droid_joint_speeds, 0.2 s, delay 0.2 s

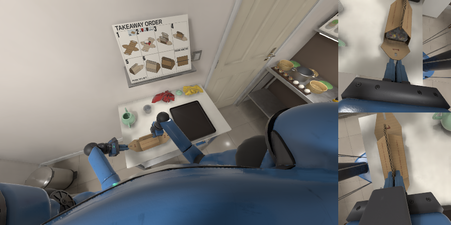R joints -26 2 100 19 -95 -68, 401 24 118, -5 34 -94, 99 13 0, 8. L joints 32 -5 92 39 -104 69, 371 236 74, 8 -66 -75, -99 -13 0, 7. Torso joints 845. Base. Camera 97 -15 906, 51 -12 -85, -23 -97 0

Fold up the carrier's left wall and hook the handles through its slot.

[0.01, 0.01, -0.18, 0.00, 0.16, -0.07, 0.93, -0.28, -0.08, 0.12, 0.06, 0.15, 0.25, 0.78, 0.000, 0.000, 0.000, 0.00]
